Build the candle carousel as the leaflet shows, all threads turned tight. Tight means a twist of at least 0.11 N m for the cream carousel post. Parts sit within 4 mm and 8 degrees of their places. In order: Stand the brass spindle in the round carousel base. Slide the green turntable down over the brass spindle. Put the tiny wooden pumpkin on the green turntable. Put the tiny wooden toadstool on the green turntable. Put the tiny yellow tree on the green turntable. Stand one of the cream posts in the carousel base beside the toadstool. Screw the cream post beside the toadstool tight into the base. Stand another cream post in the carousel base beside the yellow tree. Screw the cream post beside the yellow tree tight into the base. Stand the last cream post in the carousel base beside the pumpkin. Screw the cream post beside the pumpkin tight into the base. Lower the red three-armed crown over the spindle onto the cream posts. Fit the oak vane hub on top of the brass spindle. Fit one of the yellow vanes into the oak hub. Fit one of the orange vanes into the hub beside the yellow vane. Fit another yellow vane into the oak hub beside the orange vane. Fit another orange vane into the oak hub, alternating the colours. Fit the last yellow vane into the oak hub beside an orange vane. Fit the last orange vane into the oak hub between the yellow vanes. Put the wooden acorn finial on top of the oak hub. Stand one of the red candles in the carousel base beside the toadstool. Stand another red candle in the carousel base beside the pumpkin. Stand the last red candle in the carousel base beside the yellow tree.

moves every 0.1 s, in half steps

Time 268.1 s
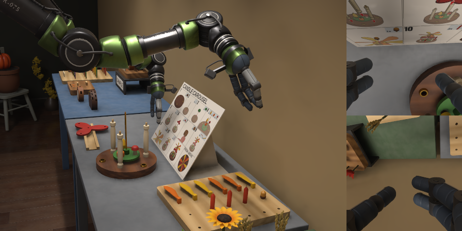C519 R553576486546585475484536592019t500481646i512518646m488518647e440547497 L488641644500600497519497402075t500547645i512454647m488455647e412563620

R496536497e506542501 L498536498e502548500
R496518497 Le502532500
hold
hold
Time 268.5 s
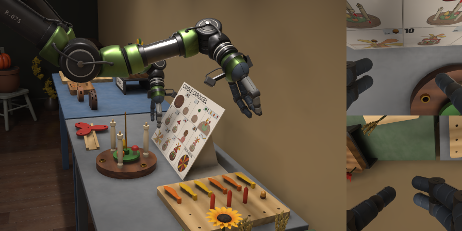C519 R553580486546585475484536592019t500481646i512518646m488518647e441553497 L488645644500600497519497402075t500547645i512454647m488455647e411570620

hold
L496498499
hold
L491500505
L465506525500502502500
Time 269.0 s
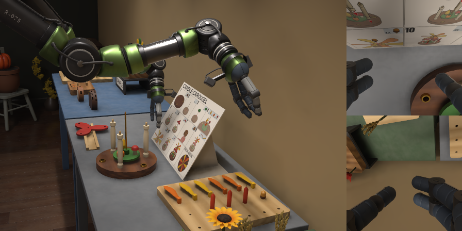C519 R553580486546585475484536592019t500481646i512518646m488518647e441553497 L488645644500600497519497402075t500547645i512454647m488455647e411570620

L437514548499504504500
L412522564499504506500
L399524568497504508500
L395526567497502508500
